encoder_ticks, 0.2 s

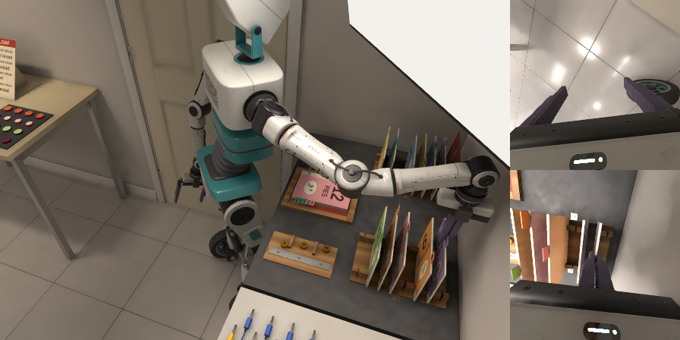R joints 67 68 -41 49 -114 106 -75, 427 -660 979, -2 2 -100, 77 -64 -3, 4. L joints -24 20 -50 31 37 -16 -72, -181 328 393, -34 0 -94, 94 3 -34, 128. Torso joints 386. Base. Camera -300 -1128 1860, 24 71 -67, 94 -34 -2
2808,2818,1579,2608,747,3251,1192,4,1776,2277,1482,2401,2468,1864,1225,128,386,0,0,2048

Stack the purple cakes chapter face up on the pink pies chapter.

2873,2812,1588,2586,742,3291,1177,0,1776,2277,1483,2401,2467,1864,1225,128,386,0,0,2048
